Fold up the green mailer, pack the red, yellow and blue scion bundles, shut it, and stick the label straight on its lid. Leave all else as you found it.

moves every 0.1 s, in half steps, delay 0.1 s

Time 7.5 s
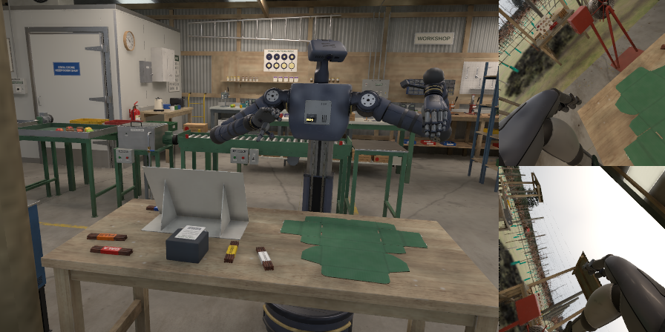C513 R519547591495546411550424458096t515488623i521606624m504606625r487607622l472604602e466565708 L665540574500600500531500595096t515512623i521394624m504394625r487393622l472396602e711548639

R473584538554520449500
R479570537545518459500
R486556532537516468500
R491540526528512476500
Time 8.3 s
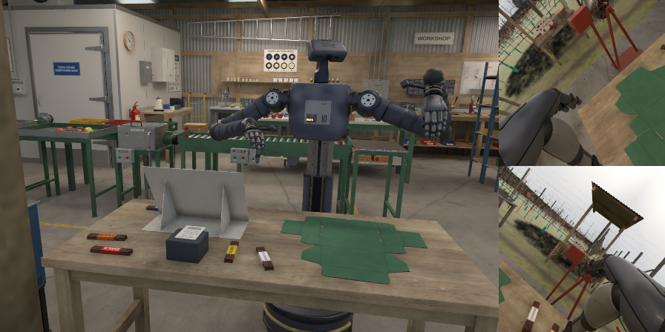C513 R514568603508579439510438422096t515488623i521606624m504606625r487607622l472604602e465563717 L665540574500600500531500595096t515512623i521394624m504394625r487393622l472396602e711548639

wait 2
L497502495498498499500
L492506488497494497500
L487510481494490498500
L481514476491488498500
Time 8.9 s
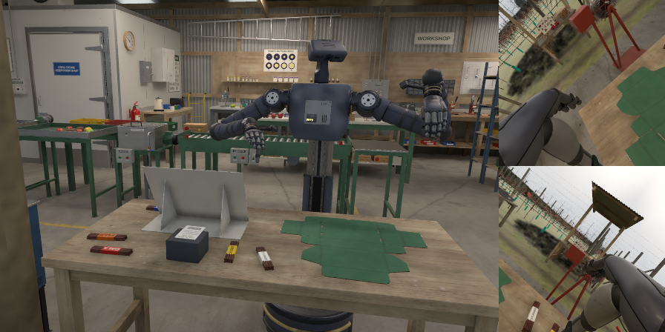C513 R514568603508579439510438422096t515488623i521606624m504606625r487607622l472604602e465563717 L664541573501600499529501596096t515512623i521394624m504394625r487393622l472396602e711547639

L475516471490488497500
L473518467485486496500e498492493
L467520464483486496500e501490496
L462522465480488496500e501488493
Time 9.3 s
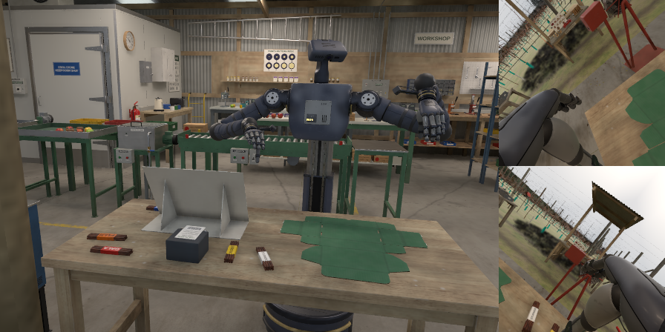C513 R514568603508579439510438422096t515488623i521606624m504606625r487607622l472604602e465562717 L659544567504600491520508598096t515512623i521394624m504394625r487393622l472396602e710546637

L457524467477490496500e499492492
L453526468473494498500e498492493
L448524472472498500500e500490494
L444524479472502502500e500490494
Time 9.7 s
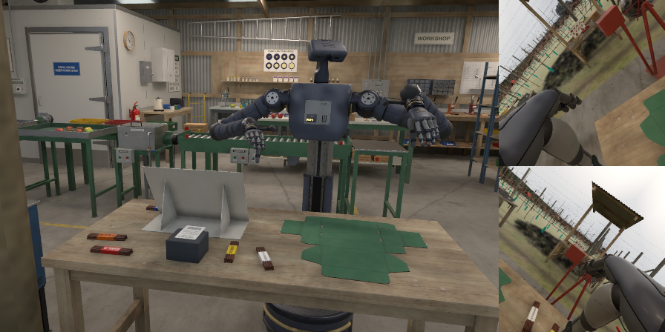C513 R514568603508579439510438422096t515488623i521606624m504606625r487607622l472604602e465563717 L649550558508596472513527596096t515512623i521394624m504394625r487393622l472396602e710544635

L439526488473506504500e500488494
L434528497475510505500e498490493
L432528506475516508500e500490497
L432530516479520509500e506486500
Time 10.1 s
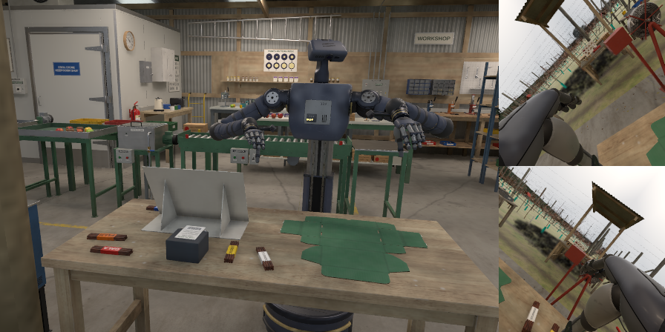C513 R514568603508579439510438422096t515488623i521606624m504606625r487607622l472604602e465562717 L635555555503589454517545588096t515512623i521394624m504394625r487393622l472396602e709542633

L435530524482520509500e503488497
L440528531487522510500e501490498
L443528536489524509500e500492500
L449528538492522509500e504490501
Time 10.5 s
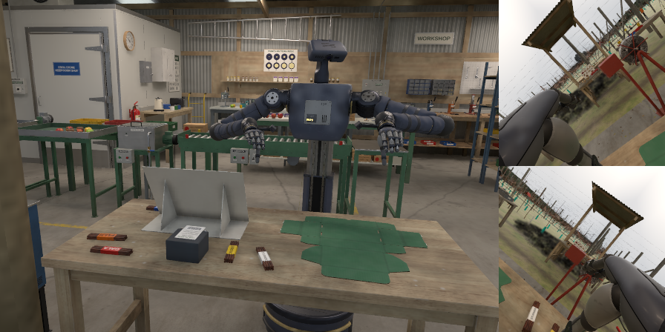C513 R514568603508579439510438422096t515488623i521606624m504606625r487607622l472604602e465563717 L622560559491583444525556579096t515512623i521394624m504394625r487393622l472396602e710540633

L455526538496522507500e503490500
L462524536499520507500e504492501
L470520532499516507500e502496501
L478514526500512506500e500496500
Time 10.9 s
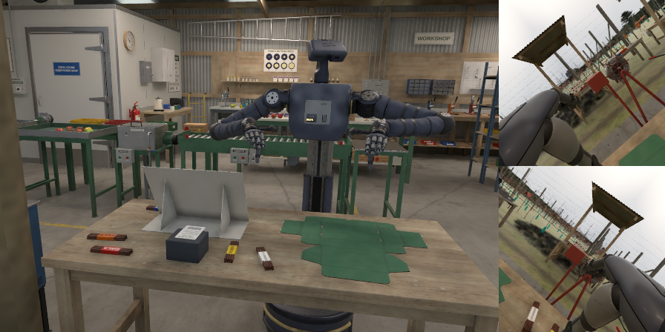C513 R514568603508579439510438422096t515488623i521606624m504606625r487607622l472604602e465562717 L611567569475579444535561571096t515512623i521394624m504394625r487393622l472396602e710538633

L486508517500508503500
L494504508
hold
hold
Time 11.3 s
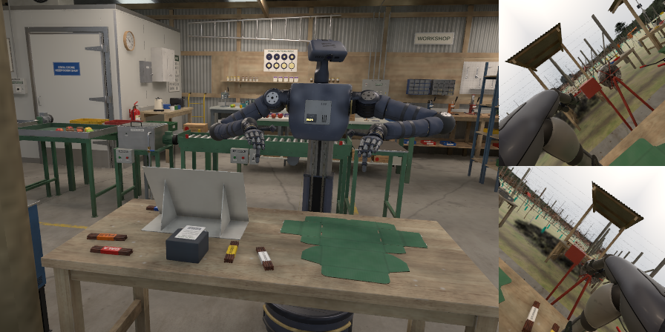C513 R514568603508579439510438422096t515488623i521606624m504606625r487607622l472604602e465563717 L608568572471579445537562569096t515512623i521394624m504394625r487393622l472396602e710538633

hold
B500500499
B499500493
B497500483
B495500472
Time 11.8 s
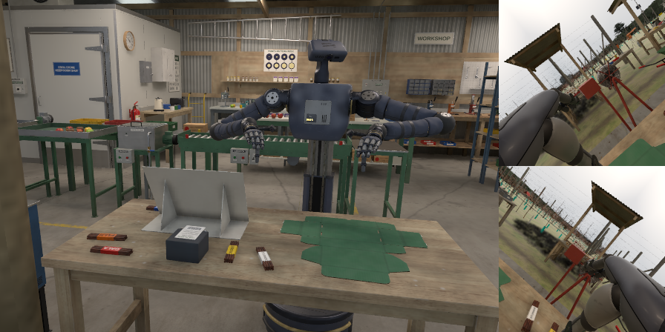C513 R512568605506579439508438422096t515488623i521606624m504606625r487607622l472604602e465563721 L605568572470579446538562569096t515512623i521394624m504394625r487393622l472396602e709538631

R497500503 L497498503 B494500462
B492500453
R497500503 B491500445
L499500502 B490501439
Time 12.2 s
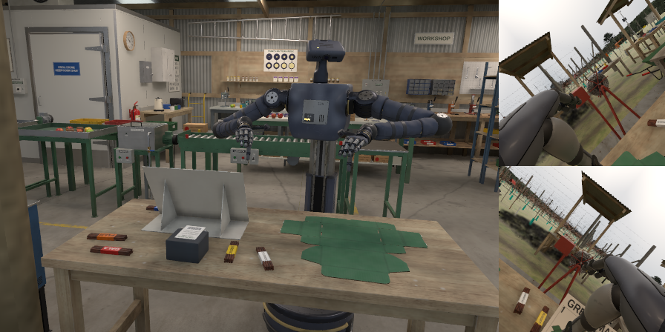C513 R501568618499579438499438421096t515488623i521606624m504606625r487607622l472604602e467562735 L590568574464579450546562564096t515512623i521394624m504394625r487393622l472396602e701538623

L499500502 B489501433
R500500503500502500500 B487501428
B487501424
R502498501 L500498503500502500500 B487501421
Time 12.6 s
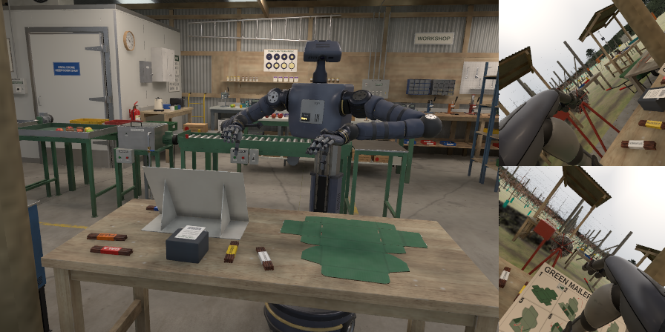C513 R484568648484579440480438424096t515488623i521606624m504606625r487607622l472604602e480563773 L560568585453579460560562551096t515512623i521394624m504394625r487393622l472396602e677538604

B487501420
L501500498500500500500 B486501420
B486501422
L502500501 B487501424
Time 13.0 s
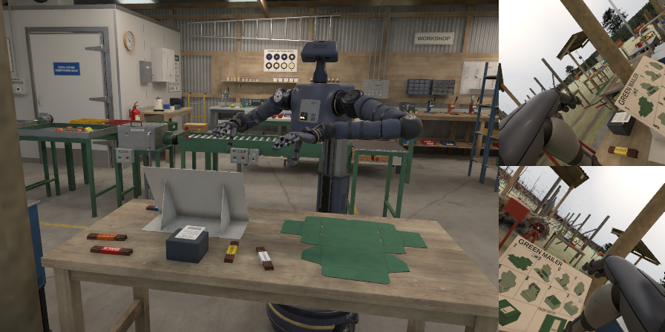C513 R475568678472579445464438430096t515488623i521606624m504606625r487607622l472604602e495563797 L536568600446579471570562537096t515512623i521394624m504394625r487393622l472396602e658538595

B488501428
B489501433
B490501440
B491501447
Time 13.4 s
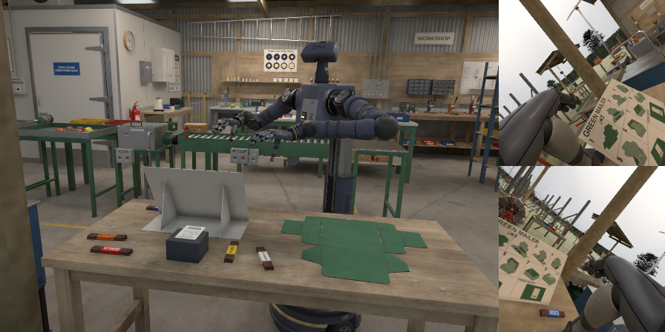C513 R473568712460579453449438440096t515488623i521606624m504606625r487607622l472604602e523563826 L513568623440579484576562520096t515512623i521394624m504394625r487393622l472396602e627538588

L501500498 B492501455
R501500498 B494500464
L503500497 B496500473
B497500482
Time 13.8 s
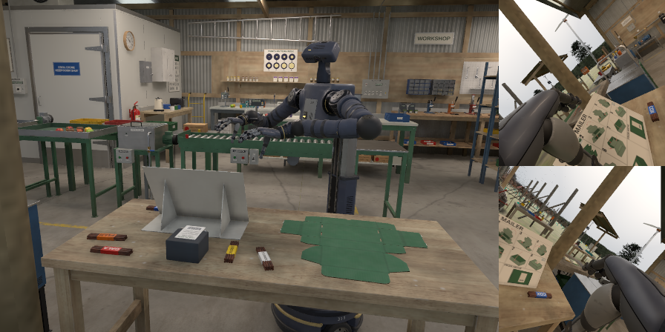C513 R475568728455579458443438446096t515488623i521606624m504606625r487607622l472604602e536563835 L506568634439579491578562512096t515512623i521394624m504394625r487393622l472396602e616538588

R498500496500498500500
L501500498 B500500503
B500500512
B500500522
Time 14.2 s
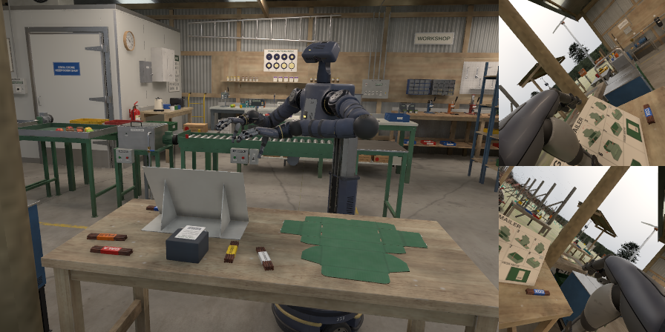C513 R475568729455579457443438446096t515488623i521606624m504606625r487607622l472604602e538562836 L505568635439579491578562511096t515512623i521394624m504394625r487393622l472396602e615538588

R501500498 L501500498 B500500531
R503500497 L503500497500498500500 B500500539
R501500496 B500500546
B500500554
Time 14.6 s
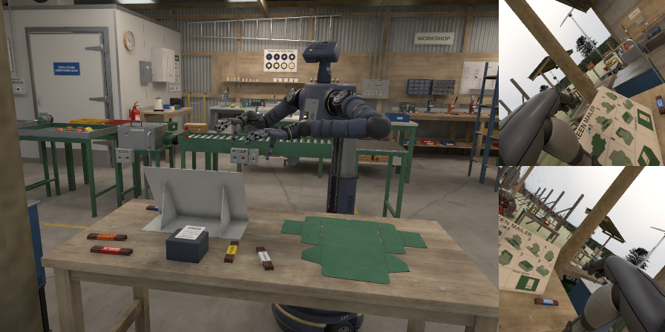C513 R476568713460579453449438440096t515488623i521606624m504606625r487607622l472604602e526563827 L517568623441579484576562520096t515512623i521394624m504394625r487393622l472396602e631538589

B500500561
B500500566
B500500571
B500500575
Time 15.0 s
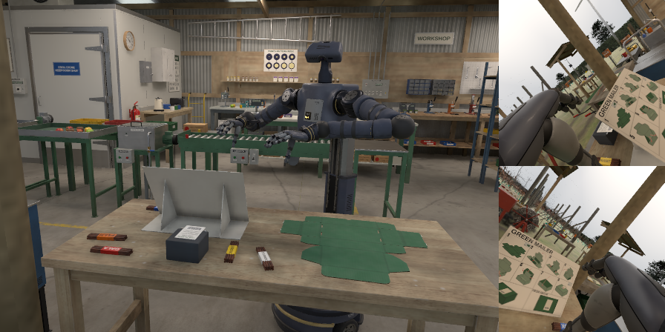C513 R481568687470579446462438431096t515488623i521606624m504606625r487607622l472604602e508563808 L539568607445579473571562535096t515512623i521394624m504394625r487393622l472396602e657538596

R501498498 L503500500 B500500579
B500500581
B500500582
L500498500 B500500581
